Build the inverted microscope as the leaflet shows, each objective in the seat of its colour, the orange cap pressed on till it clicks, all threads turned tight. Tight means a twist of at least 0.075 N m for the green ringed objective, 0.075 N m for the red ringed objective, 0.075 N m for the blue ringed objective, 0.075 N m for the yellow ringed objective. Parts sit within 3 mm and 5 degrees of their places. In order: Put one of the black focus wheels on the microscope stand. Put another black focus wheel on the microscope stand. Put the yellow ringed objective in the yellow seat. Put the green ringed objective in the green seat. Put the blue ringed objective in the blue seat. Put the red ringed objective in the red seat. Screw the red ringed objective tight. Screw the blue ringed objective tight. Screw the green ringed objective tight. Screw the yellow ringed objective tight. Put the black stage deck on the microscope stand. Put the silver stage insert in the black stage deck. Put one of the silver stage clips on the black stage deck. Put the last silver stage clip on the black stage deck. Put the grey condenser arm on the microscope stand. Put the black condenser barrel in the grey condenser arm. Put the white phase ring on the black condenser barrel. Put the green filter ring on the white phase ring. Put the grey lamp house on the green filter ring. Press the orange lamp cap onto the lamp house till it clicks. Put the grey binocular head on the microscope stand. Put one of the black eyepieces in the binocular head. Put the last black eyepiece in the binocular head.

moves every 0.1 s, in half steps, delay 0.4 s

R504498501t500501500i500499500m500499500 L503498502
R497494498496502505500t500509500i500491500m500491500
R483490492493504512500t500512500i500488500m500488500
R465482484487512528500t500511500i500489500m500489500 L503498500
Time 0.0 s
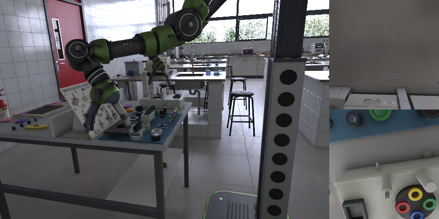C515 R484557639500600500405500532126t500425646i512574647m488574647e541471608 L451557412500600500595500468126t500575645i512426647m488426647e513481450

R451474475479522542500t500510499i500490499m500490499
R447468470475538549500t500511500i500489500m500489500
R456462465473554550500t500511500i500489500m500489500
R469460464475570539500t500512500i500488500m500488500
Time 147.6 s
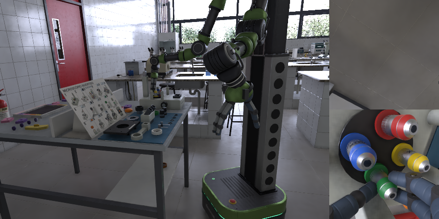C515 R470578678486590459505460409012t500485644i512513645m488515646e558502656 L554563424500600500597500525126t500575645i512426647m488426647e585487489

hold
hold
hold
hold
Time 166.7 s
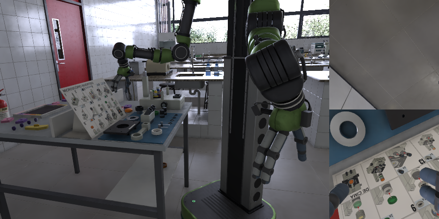C515 R427557584474596489449477417083t500449646i512550646m488550647e519506584 L561564363500600500587500550126t500575645i512426647m488426647e574487434

R532538421515482486500
R541558406518480486500
R545574401519480484500
R543588407517480488500
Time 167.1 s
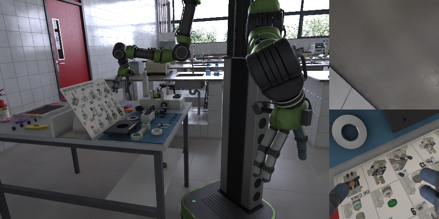C515 R429559581477597492451481415083t500449646i512550646m488550647e519506583 L561563364500600500587500550126t500575645i512426647m488426647e574487434

R537596418514478491500
R529598434511478496500
R520590450507478498500
R514568468503482500500
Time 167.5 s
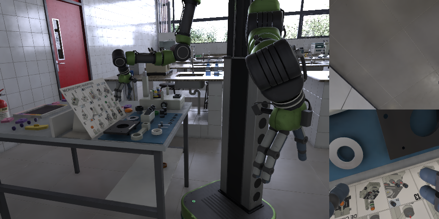C515 R435570565485599500459494409083t500449646i512550646m488550647e518505578 L561564364500600500587500550126t500575645i512426647m488426647e574487434

R509546482502486501500
hold
hold
R502502501
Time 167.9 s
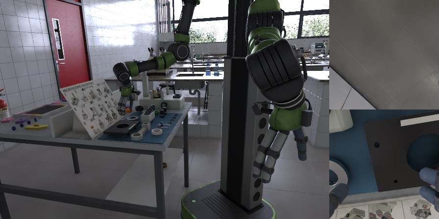C515 R439585556487599504470500404083t500449646i512550646m488550647e515504574 L561564364500600500587500550126t500575645i512426647m488426647e574487434

hold
hold
R499518502t500505500i500495500m500495500
R497536500
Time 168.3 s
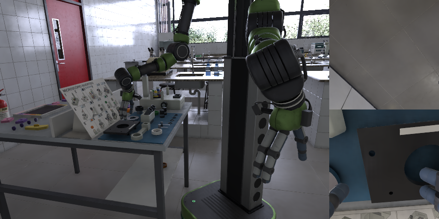C515 R440588554487599504474500403083t500449646i512550646m488550647e515504573 L561564364500600500587500550126t500575645i512426647m488426647e574487434

R499550502i500495500
R499552502t500505500i500495500m500495500
R499544502t500505500i500495500m500495500
R500532503t500505500i500495500m500495500
R500520503t500505500i500495500m500495500
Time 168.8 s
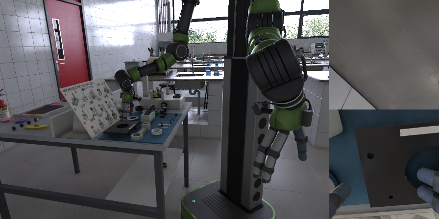C515 R439592554487599504474500403075t500454646i512545646m488546647e513503572 L561564364500600500587500550126t500575645i512426647m488426647e574487434

Rt500505500i500495500m500495500
Rt500505500i500495500m500495500
R503502502t500505500i500495500m500499500
Rt500505499m500496499
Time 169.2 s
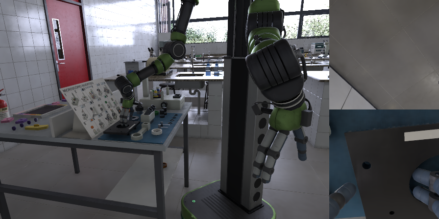C515 R439598554487599504474500403064t500459646i512540646m488541647e510502571 L561564364500600500587500550126t500575645i512426647m488426647e574487434

Rt500515497i500489498m500488498
Rt500525493i500481496m500480496
Rt500527492i500478496m500478496
R500494503t500528492i500477496m500477496
R499486502500502500500i500477495
R502464504498504499500
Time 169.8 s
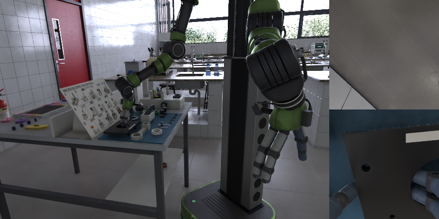C515 R439599554487599504474500404056t500464645i512537646m488537646e509502570 L561564364500600500587500550126t500575645i512426647m488426647e574487434

R503436510500510497500m500477495
R508412523500512497500
R516398545498512499500
R530396570497510498500
R539406595
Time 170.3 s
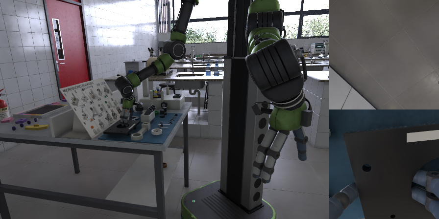C515 R439597555487599504472500404056t500465645i512537647m488538647e511503572 L561564364500600500587500550126t500575645i512426647m488426647e574487434

R544422611497500500500
R548438622
R548446626499496502500
R548452629499496502500
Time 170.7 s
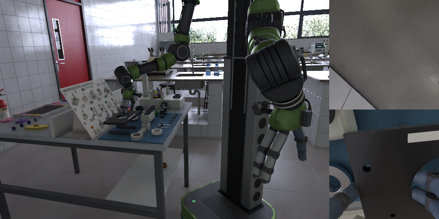C515 R442581562489599505467501406056t500465645i512537647m488538647e521506578 L561564364500600500587500550126t500575645i512426647m488426647e574487434

R550458630499494502500
R550462630
R551464631500496503500
R550466633500496503500
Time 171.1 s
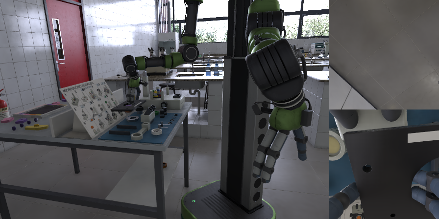C515 R450571581489599504468500405055t500465645i512537647m488538647e535508585 L561563364500600500587500550126t500575645i512426647m488426647e574487434

R550468633
R550472633
R550474633499498502500
R552476634500496500500
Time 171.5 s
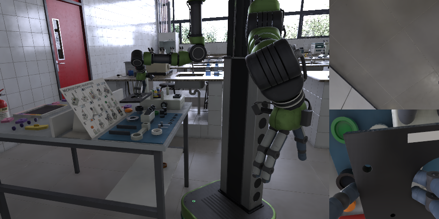C515 R458566602489599504470500405055t500465645i512538647m488538647e547507585 L561563364500600500587500550126t500575645i512426647m488426647e574487434

R550478636
R550482636
R549484637500498503500
R549486637
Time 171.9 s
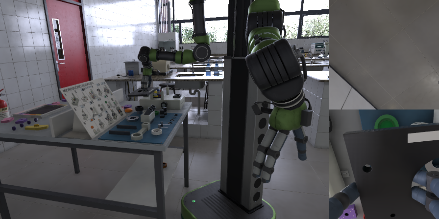C515 R466561623488599504472500404055t500465645i512537647m488538647e551507581 L561563364500600500587500550126t500575645i512426647m488426647e574487434

R549490637
R549494637
R549498637
R549504637
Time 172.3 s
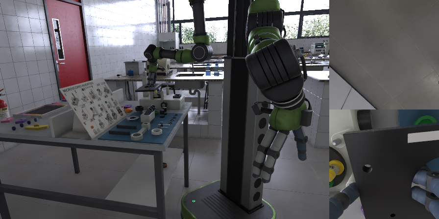C515 R474559645488599504473501404055t500465644i512537647m488538647e548507579 L561563364500600500587500550126t500575645i512426647m488426647e574487434

R547510631t500526493i500476494m500476494
R542516617
R535518594
R523516565
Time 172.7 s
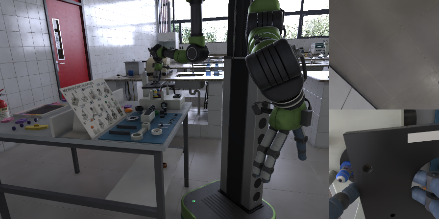C515 R483558667488599504474501404055t500465644i512537647m488538647e540508583 L561563364500600500587500550126t500575645i512426647m488426647e574487434

R514510538
R507504518
L501500498
hold
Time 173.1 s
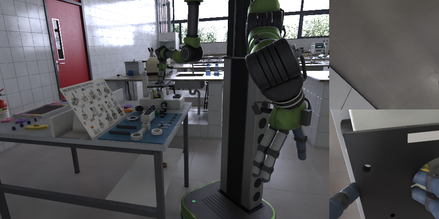C515 R489562685488599504474501404055t500465645i512537647m488538647e535508592 L561563364500600500587500550126t500575645i512426647m488426647e574487434

hold
hold
R503496500496500502500
hold
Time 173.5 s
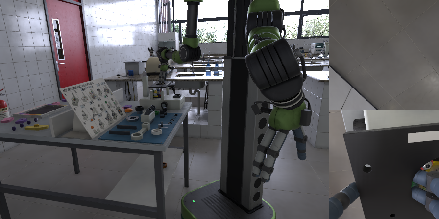C515 R490563688488599505474502404055t500465645i512537647m488538647e534507593 L561563364500600500587500550126t500575645i512426647m488426647e574487434

R503498500
R502502501495500504500
R503508502491498506500
R503510502491498506500
R503510502491498506500
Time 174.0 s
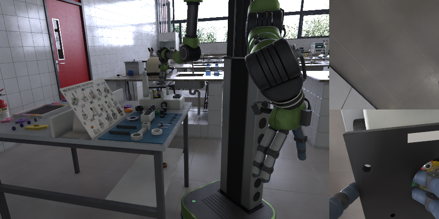C515 R491563688487599505474501404055t500465645i512537647m488538647e534507593 L561563364500600500587500550126t500575645i512426647m488426647e574487434

R503510502492500507500
R502510501
R502512501495500504500
R502510501
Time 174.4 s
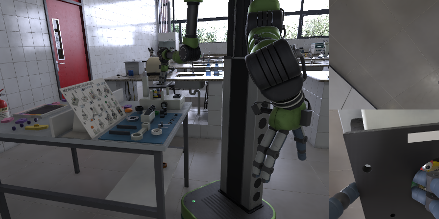C515 R491565688485599502474498403055t500465645i512537647m488538647e534507594 L561563364500600500587500550126t500575645i512426647m488426647e574487434

R502510501
R503510500
R502510501
R502510501
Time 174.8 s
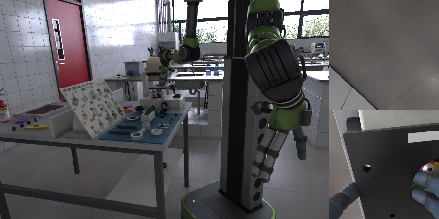C515 R491567689483599499474495403055t500465645i512537647m488538647e534507595 L561563364500600500587500550126t500575645i512426647m488426647e574487434

R502510501
hold
R502504501
R502500501
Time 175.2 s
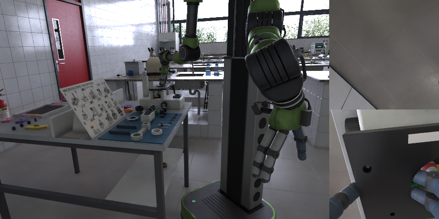C515 R491570689483599499475495403055t500465645i512537647m488538647e534507595 L561563364500600500587500550126t500575645i512426647m488426647e574487434

hold
hold
R502502501500500500500t500514498i500486498m500486498
Rt500501500i500499500m500499500
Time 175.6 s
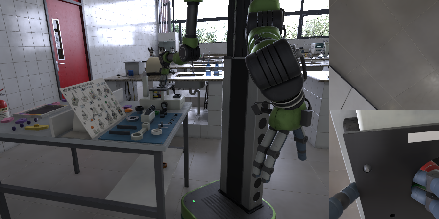C515 R491571689483599499475495403055t500465645i512537647m488537647e534507595 L561563364500600500587500550126t500575645i512426647m488426647e574487434

Rt500499500i500501500m500501500
Rt500498500i500502500m500502500
Rt500497500i500503500m500503500
Rt500492500i500507500m500507500
Rt500482500i500516499m500516499
Rt500481501i500516500m500516500
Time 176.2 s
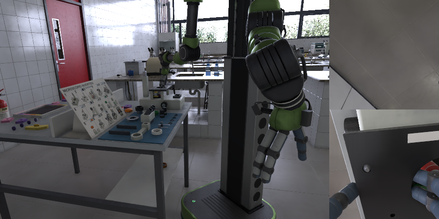C515 R491571688483599500475495403060t500463645i512540647m488540647e534507595 L561564364500600500587500550126t500575645i512426647m488426647e574487434

hold
Rt500494500i500505500m500505500
hold
hold
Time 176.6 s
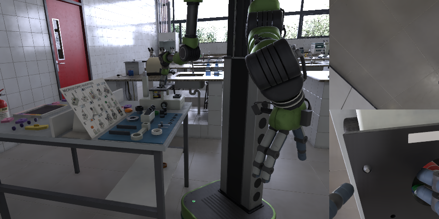C515 R491571689483599499475495403087t500448645i512552647m488552647e534507595 L561563364500600500587500550126t500575645i512426647m488426647e574487434

hold
R502496501
R500488497
R496474489
R487462470500498497500
R475452444500496497500
R461452415499494494500
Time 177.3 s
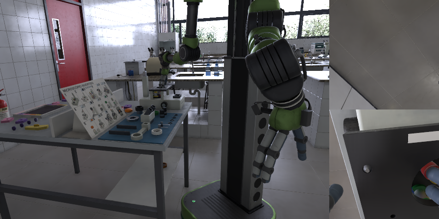C515 R491571689483599499475495403098t500442645i512557647m488557647e534507595 L561563364500600500587500550126t500575645i512426647m488426647e574487434

R449458391499494494500
R443470377499494494500
R440482367499494494500
R438492366499494494500
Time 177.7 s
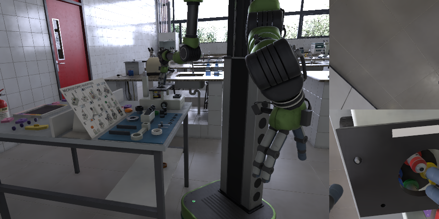C515 R488565683484599499476495403098t500442645i512557647m488557647e535508590 L561563364500600500587500550126t500575645i512426647m488426647e574487434

R438500366499494494500
R437508367498494496500
R439518369498494496500
R439526369498494496500
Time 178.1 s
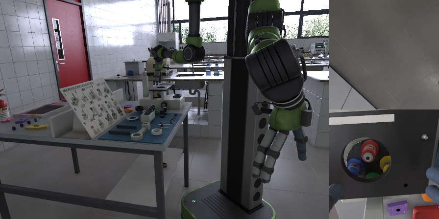C515 R478560663488599499479497402098t500442645i512557647m488557647e541508583 L561563364500600500587500550126t500575645i512426647m488426647e574487434

R440536370498494496500
R439544371499494494500
R440550374498494493500
R440556377496494495500
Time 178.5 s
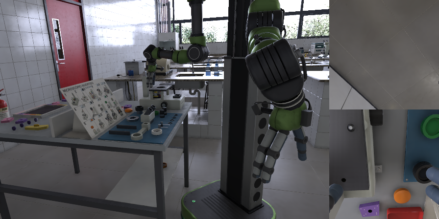C515 R468561641491600499482498402098t500442645i512557647m488557647e545508582 L561563364500600500587500550126t500575645i512426647m488426647e574487434

R442562378496494495500
R443568379498494496500
R445572381499494494500
R449574389499494494500
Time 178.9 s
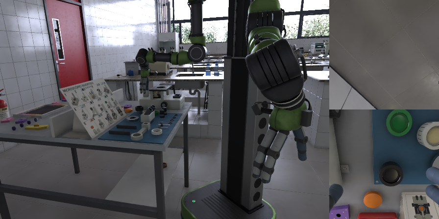C515 R458568620494600499485498401098t500442645i512557647m488557647e542508585 L561564364500600500587500550126t500575645i512426647m488426647e574487434

R455572403498494496500
R465564424498494496500
R477548448
R486530469
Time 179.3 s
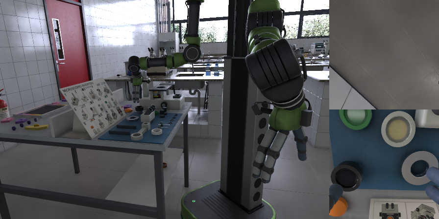C515 R448579600498600499488499401098t500442645i512557647m488557647e531507585 L561563364500600500587500550126t500575645i512426647m488426647e574487434

hold
R498506496
hold
hold
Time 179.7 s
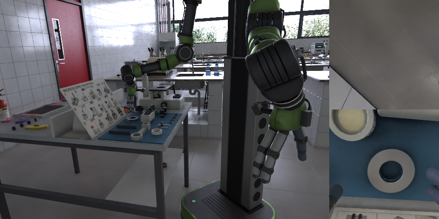C515 R442589588500600499491499400098t500442645i512557647m488557647e522506583 L561564364500600500587500550126t500575645i512426647m488426647e574487434

hold
R500518503t500504500i500497500m500497500
R500536503t500506500i500496500m500495500
R500548503i500496500
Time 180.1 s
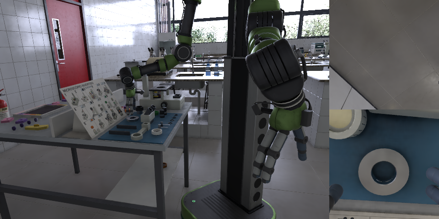C515 R442591586500600498491498400098t500442645i512557647m488557647e521506583 L561563364500600500587500550126t500575645i512426647m488426647e574487434

R500550503t500506500i500496500m500495500
R500542503t500506500i500495500m500495500
R500532503t500506500m500495500
R502520501t500506500i500495500m500495500
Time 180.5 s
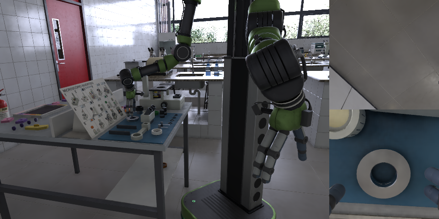C515 R442595587500600498491498400090t500447645i512554647m488553647e519506582 L561564364500600500587500550126t500575645i512426647m488426647e574487434

Rt500505500i500495500m500495500
R502504501t500505500i500495500m500495500
Rt500499500i500495500m500495500
Rt500499500i500495500m500500501
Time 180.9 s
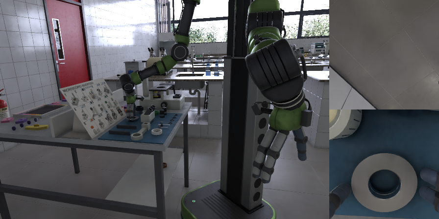C515 R441601587500600498491498400078t500453645i512549647m488548647e516505582 L561563364500600500587500550126t500575645i512426647m488426647e574487434

Rt500505500i500498500m500497500
Rt500513499i500495500m500493500
Rt500519498i500490499m500488499
R500494503i500488499m500487499
R501484506t500517498i500486499m500486499
R504462521
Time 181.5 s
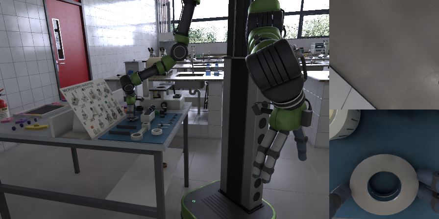C515 R442602587500600498491498400074t500454645i512545647m488545647e516505582 L561564364500600500587500550126t500575645i512426647m488426647e574487434

R509434542501500498500
R519408567500500497500
R533392592
R548390612500500497500
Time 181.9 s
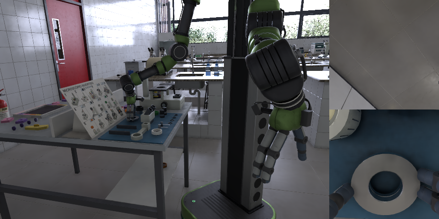C515 R441601587500600498491498400071t500457645i512545647m488545647e517505582 L561563364500600500587500550126t500575645i512426647m488426647e574487434

R559394625501500496500
R567404631501500496500
R570412636501500496500
R575420639501500496500
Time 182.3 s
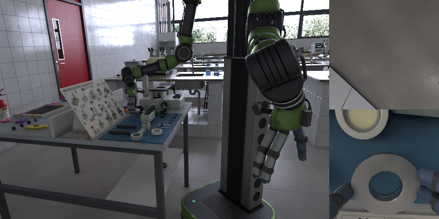C515 R445586598501600498491498400071t500457645i512545647m488545647e528507585 L561563364500600500587500550126t500575645i512426647m488426647e574487434

R578428642501500496500
R580436646502500494500
R584444648
R584456651502500494500
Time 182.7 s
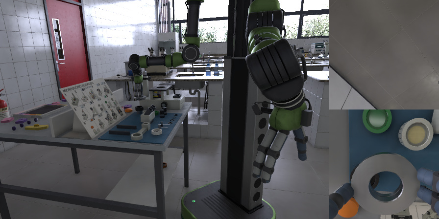C515 R455571619503600497491498400071t500457645i512545647m488545647e538508586 L561563364500600500587500550126t500575645i512426647m488426647e574487434

R586468652
R581482649499500494500
R574494638501500496500
R560504613501500496500
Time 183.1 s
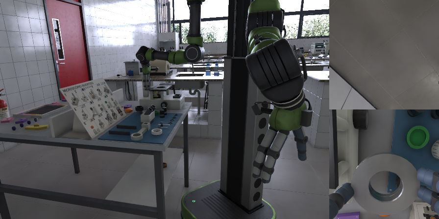C515 R469560642505600497491498400071t500457645i512545647m488545647e540508585 L561563364500600500587500550126t500575645i512426647m488426647e574487434

R543510580
R527508548
R512504524501500498500
hold
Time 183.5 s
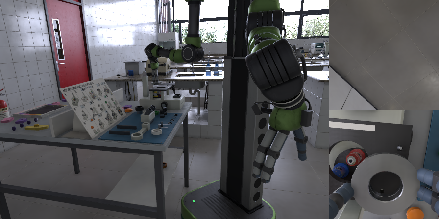C515 R482557665508600496491497400071t500457645i512545647m488545647e536508588 L561563364500600500587500550126t500575645i512426647m488426647e574487434

hold
R502500501
hold
hold
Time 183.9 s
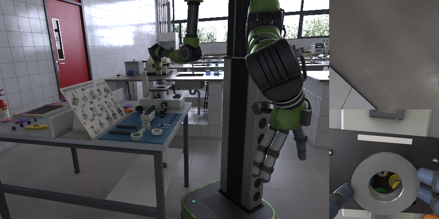C515 R486558673509600497491498400071t500457645i512545647m488545647e534508591 L561563364500600500587500550126t500575645i512426647m488426647e574487434

R502500501
hold
R500500500
hold
hold
R502500501
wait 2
R503516502
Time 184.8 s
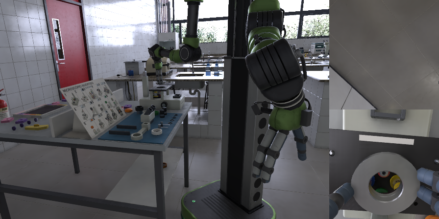C515 R486559673509600497491498400071t500457645i512545647m488545647e534508591 L561563364500600500587500550126t500575645i512426647m488426647e574487434

R502530504
R502536504
R502532504
R500520503
R498512503
R496504502
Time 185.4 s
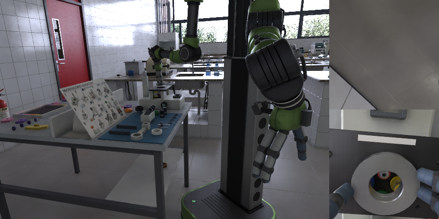C515 R486563673509600497491498400071t500457645i512545647m488545647e534508591 L561563364500600500587500550126t500575645i512426647m488426647e574487434

R496502502
R499502502499500504500
R502504501500500510500
R504506501501500516500
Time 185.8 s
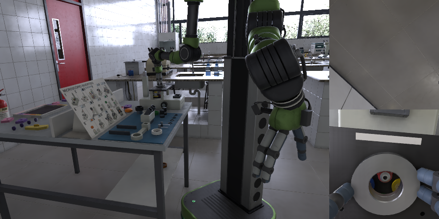C515 R486565673509600497491498400071t500457645i512545647m488545647e534508591 L561563364500600500587500550126t500575645i512426647m488426647e574487434

R507506500501500518500
hold
hold
R502500501500500503500
